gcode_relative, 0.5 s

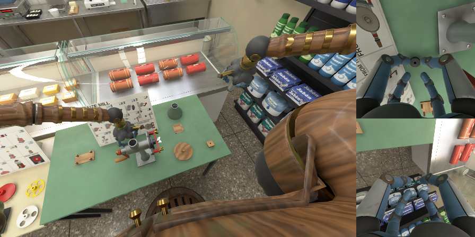R 565 -519 382, 36 -21 -91, 58 -72 39, 40, tips 0 -30 179, 30 0 179, 0 29 179, -29 0 178. L 589 144 60, 0 0 -100, -84 -54 0, 47, tips 0 34 179, 34 0 179, 0 -33 178, -33 0 178. Base. Camera 104 -26 900, 53 -19 -83, -34 -94 0

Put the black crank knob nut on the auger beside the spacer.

T2 G91 G1 X-1.0 Y0.0 Z-29.3 A0.0 B0.0 C0.0 S47.8
